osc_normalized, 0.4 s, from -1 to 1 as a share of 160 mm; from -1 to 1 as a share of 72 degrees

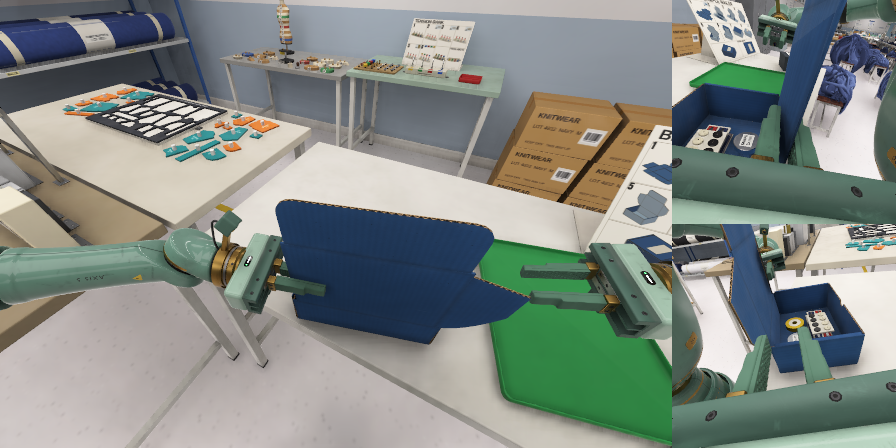R 417 -239 981, 7 97 -22, 100 -6 7, 30. L 398 63 954, -5 -100 -8, -100 6 -8, 9. Base. Head 7 44. Camera 186 10 1288, 71 9 -69, 13 -99 0

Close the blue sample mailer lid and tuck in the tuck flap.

[-0.402, 0.291, 0.022, 0.075, -0.024, 0.003, 0.46, 0.000, 0.000, 0.000, 0.000, 0.000, 0.000, 1.00, 0.000, 0.000, 0.000, 0.000, 0.000]
